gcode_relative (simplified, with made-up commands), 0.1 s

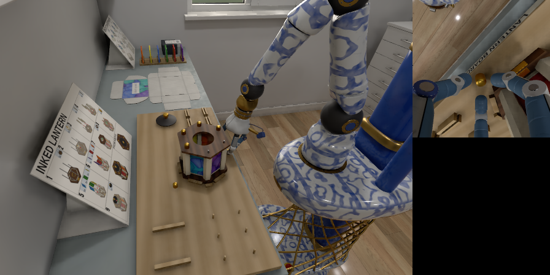R 353 -135 50, 21 -1 -98, 95 26 20, 30, tips 0 -23 147, 20 11 146, -20 11 146. Base. Camera 584 487 639, -17 -75 -64, -98 19 3

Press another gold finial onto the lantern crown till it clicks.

G91 G1 X0.5 Y0.1 Z-2.8 A0.0 B0.0 C0.0 S29.8
